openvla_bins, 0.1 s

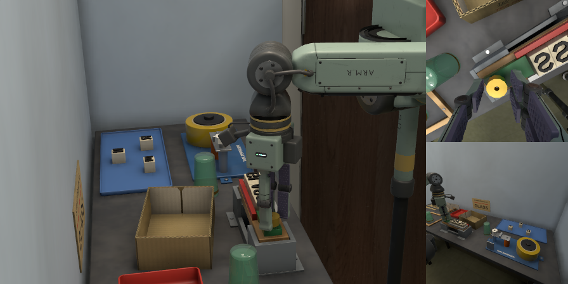R 95 115 1157, 4 92 38, 41 -36 84, 37. Base. Camera 649, -4 -92 -38

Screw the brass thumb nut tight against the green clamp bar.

128 128 128 127 89 112 78 128 128 128
